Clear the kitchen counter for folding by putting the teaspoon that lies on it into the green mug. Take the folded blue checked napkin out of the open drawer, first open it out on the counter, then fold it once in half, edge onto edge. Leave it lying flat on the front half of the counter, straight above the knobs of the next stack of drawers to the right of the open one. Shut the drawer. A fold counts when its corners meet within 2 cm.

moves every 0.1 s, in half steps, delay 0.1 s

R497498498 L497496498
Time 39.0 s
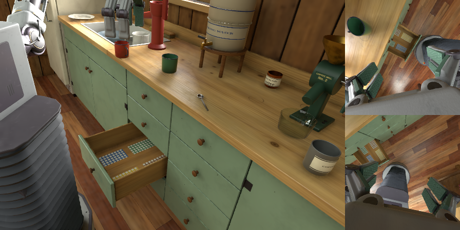C532 R478535392499600500486500401112e399496331 L462549503500600500486499401112e367511533

Le510506507
Le516520519
Le520528524
Le522530524
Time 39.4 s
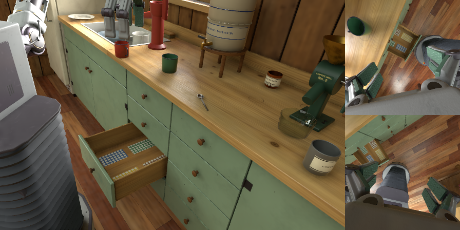C532 R478535392499600500486500401112e399496331 L461549503500600499486499401112e369515536

Le522530524
R497496498 Le524530522
Le525530520
L493500500500500500460e520532520
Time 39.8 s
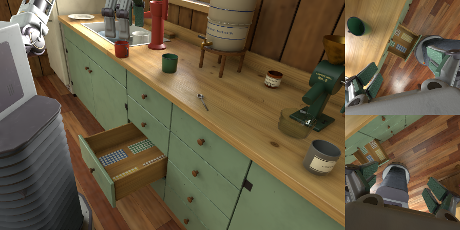C532 R478535392499600500486500401112e399496331 L462549502500600500486499401112e373521541

L478514504500504500460e504542525
L459528505500508500460
L449534505500510500460
L449534505500508500460e472548524
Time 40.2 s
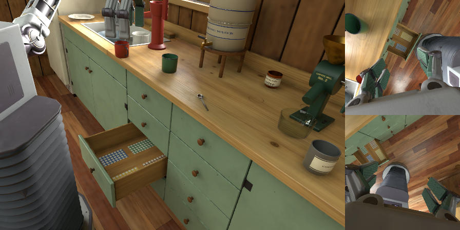C532 R478535392499600500486500401112e399496331 L455555504500600499481499402060e371533548

L453532503500508500466e467534515
L455530504502508501500
L456530503502508501500
L455532504502510501500
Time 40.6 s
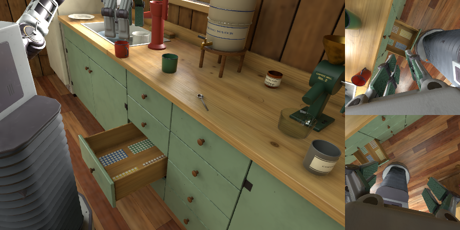C532 R478535392499600500486500401112e399496331 L446562505500600499476499403026e363540551

L451534506502510501500
L446536506500510500500
L449542502500512500500
L456556495502520501500
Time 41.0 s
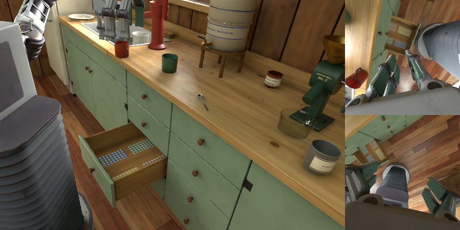C532 R478535392499600500486500401112e399496331 L436571506501600499468500405026e349543549

L481560486500528503500
L526544474500530503500
L565524465500526500500
L575514465500520500500
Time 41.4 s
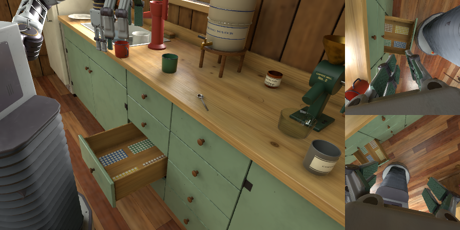C532 R478535392500600500486500401112e399496331 L440581501499600500449499414026e356547552

L564508470500516500500
L556504474500514497500
L539500481500510497500
L521500488501506498500
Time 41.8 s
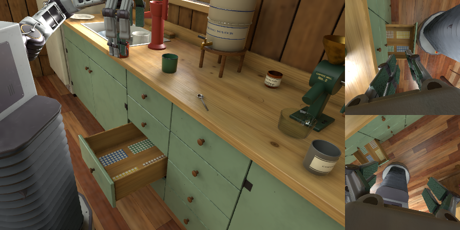C532 R478535392499600500486500401112e399496331 L452583496499600500441499419026e376555555

L511500491500504500500
L510498493500504500500
L512498494
L512498494501502498500
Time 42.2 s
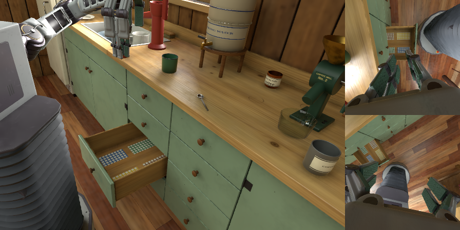C532 R478535392499600500486500401112e399496331 L455583495499600500439499421026e382560555

L510500493501504498500
L510500493
L510498493500504500500
L510498493
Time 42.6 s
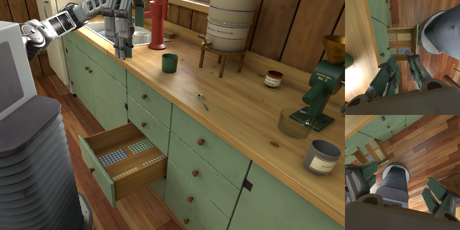C532 R478535392499600500486500401112e399496331 L458584494500600500437500423026e388565554

L511500491500504500500
L510500493e525522493
Re505502504 L510498493500504500500e518508496
L512498494e515504493
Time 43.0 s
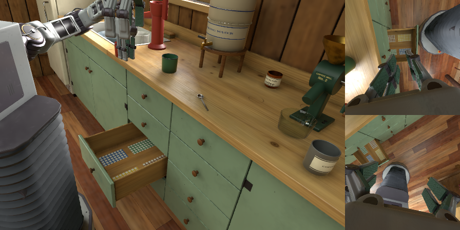C532 R478535392499600500486500401112e399496331 L461584493499600500435499424026e393569553

L521498488501506498500e533510492
Re505500504 L537500483501510498500e548512485
Re505504504 L545504479500512500500e553510482
L549504477500512500500e556508481
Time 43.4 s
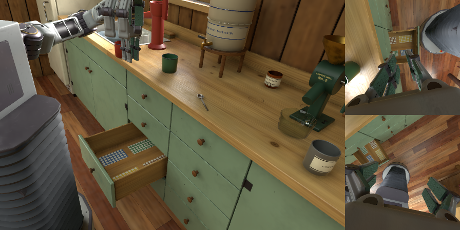C532 R478535392499600500486500401112e399496331 L469585489499600500430500429026e401571551

Re506504505 L560504472500516500500e563506474
L578506465498520499500e575508465
L591510460500524497500e586508454
L598510457501524498500e585510448
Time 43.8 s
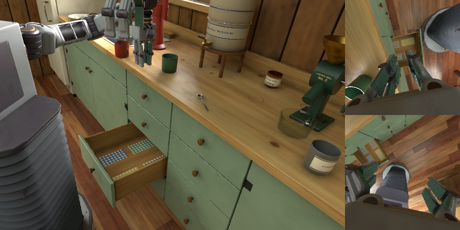C532 R478535392500600500486500401112e399496331 L484587483499600500421499439026e416572544

L598510457501524498500e581510443
L595510458500524497500e576506439
L594510459500524497500
L594510459500524497500
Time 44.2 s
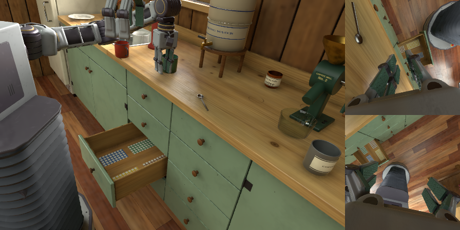C532 R478535392499600500486500401112e399496331 L505590475498600500411499454026e433573531

L595510458500526497500
L596512456500526497500
L595510458501524496500
L588510460501522496500
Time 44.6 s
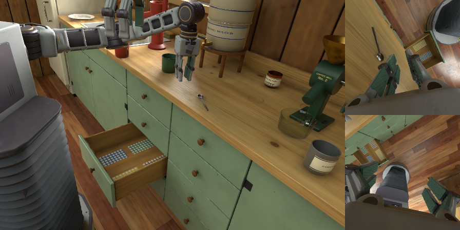C532 R478535392499600500486500401112e399496331 L526592466499600500404499471026e446572514

L580508464500520497500
L570508469500518497500e534478423
L563508472500518497500e527470426
L551504478500514497500e523472430
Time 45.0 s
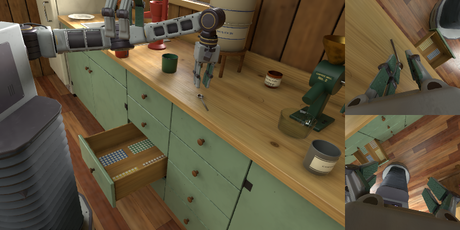C532 R478535392499600500486500401112e399496331 L542595459499600500401499484026e454566498

L528500486
hold
L497502500500500497500
hold
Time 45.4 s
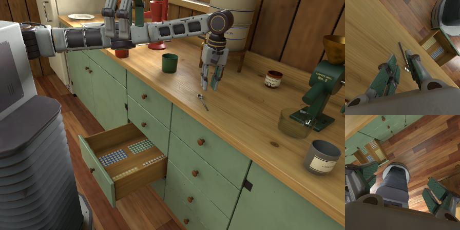C532 R478535392499600500486500401112e399496331 L546595458499600500401499487026e455565493

L496508495
L497532483500498497500
L498554476
L498562476498498499500
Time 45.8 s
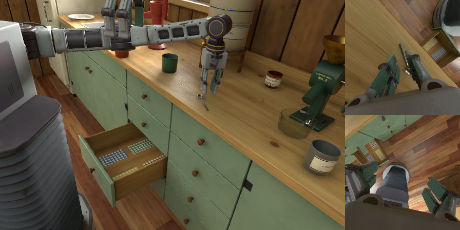C532 R478535392499600500486500401112e399496331 L546604454501600500401501486026e455568494

L498558479500496500500
L498552486
L497538490
L497518498
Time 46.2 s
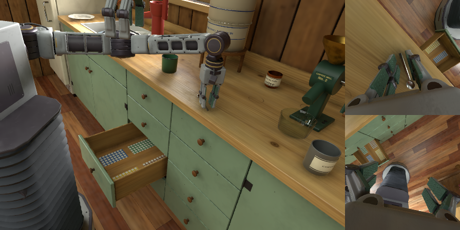C532 R478535392499600500486500401112e399496331 L546613452501600500401501485026e455574494

hold
hold
L497496498
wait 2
L495494496
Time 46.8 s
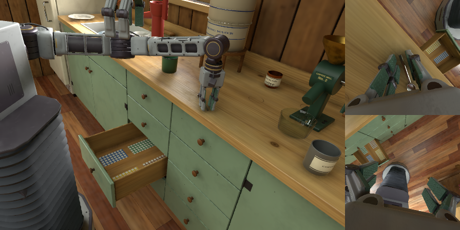C532 R478535392499600500486500401112e399496331 L546614452501600500401501485026e455575494

hold
hold
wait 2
L496500499
L496502499
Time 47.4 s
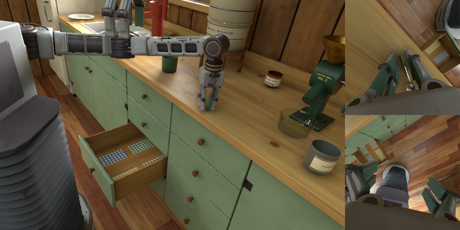C532 R478535392499600500486500401112e399496331 L546614452501600500401501485026e455575494

L497504498
L497504498
L497506498
L497496498
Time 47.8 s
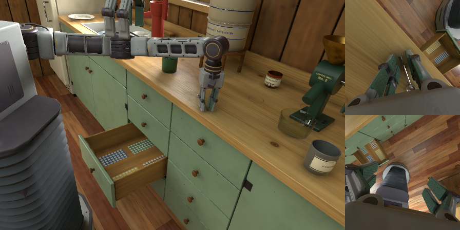C532 R478535392499600500486500401112e399496331 L545615451501600500401501485026e455575494

hold
L498496499
L497496500
hold
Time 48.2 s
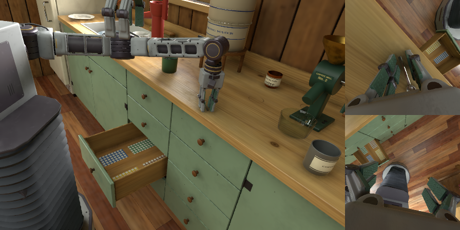C532 R478535392499600500486500401112e399496331 L546615451501600500401501485026e455575494

hold
L497498498500500500474
hold
hold
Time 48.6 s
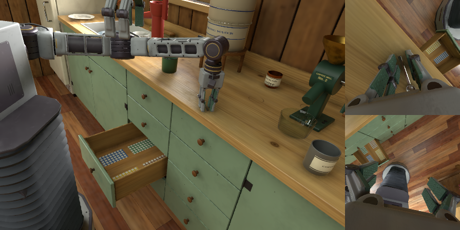C532 R478535392499600500486500401112e399496331 L545615452500600500401500485021e455575494

L498498499
hold
hold
hold
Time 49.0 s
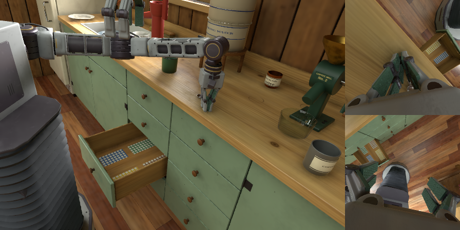C532 R478535392499600500486500401112e399496331 L546616451500600500401500485007e455575494

hold
L497464500498496496500
L495430504493490492500
L490412517488484489500
L484420535483480485500
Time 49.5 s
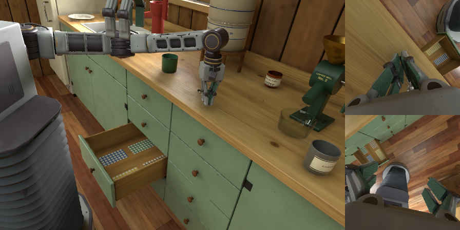C532 R478535392499600500486500401112e399496331 L545605453505600496402504478007e453573498

L478430554481474481500
L476444564481472481500
L473452567481474481500e453506582
L473452567481474481500e449504577
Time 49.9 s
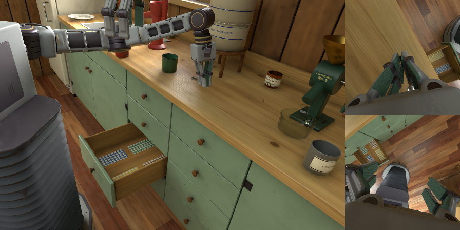C532 R478535392499600500486500401112e399496331 L541592466521596485410514459007e444574517

L473452567480472480500e443504575
L475450566480472480500
L475452568480474480500
L475452568481474481500
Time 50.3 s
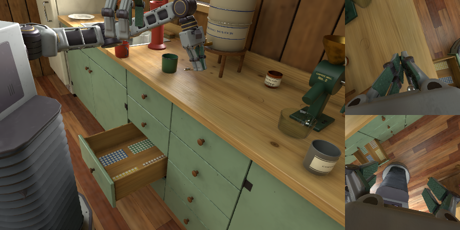C532 R478535392499600500486500401112e399496331 L536583481539589477423518439007e431575533

L474454570481472481500
L473458572480472480500
L471462578480474480500
L468466581481474481500
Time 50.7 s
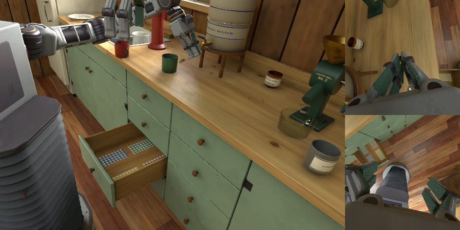C532 R478535392499600500486500401112e399496331 L530575497556579474440518422007e414574545

L469472584481472481500
L468478585480472480500
L464482590481474479500
L463484595483474480500
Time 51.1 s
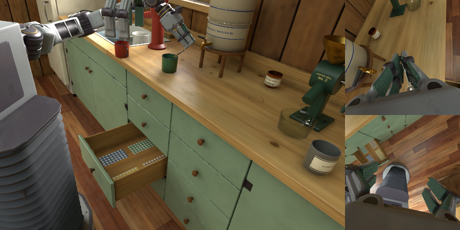C532 R478535392499600500486500401112e399496331 L524571515572566477459513410007e392568554

L463486595481474481500
L463488595480472480500
L463486595481472479500e416470500
L467488590483474483500
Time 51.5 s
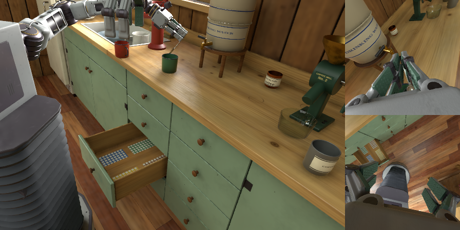C532 R478535392499600500486500401112e399496331 L517569536584552485480504402007e370559556

L478490554490484490500
L491494519
hold
hold
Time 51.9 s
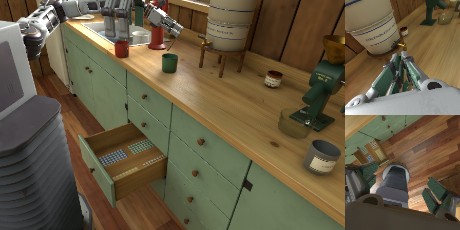C532 R478535392499600500486500401112e399496331 L514568543587547488487500401007e365558555

hold
L495496496
L498512496500500497500
L499538494
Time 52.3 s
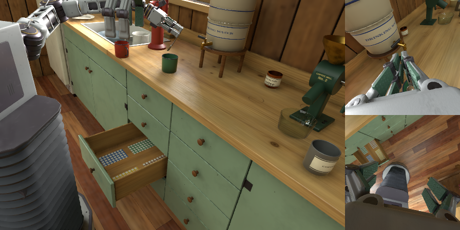C532 R478535392499600500486500401112e399496331 L514569543588547488487500401007e364558555

L502558494
L502564494
L500560493
L498552496
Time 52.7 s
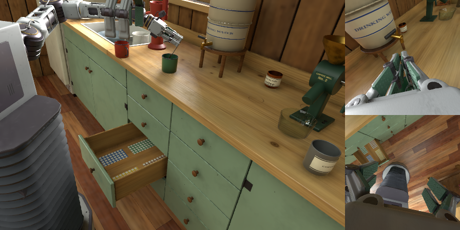C532 R478535392499600500486500401112e399496331 L515582542588546488487500401007e363557555

L497542498
L498536496
L498524496
L497510498
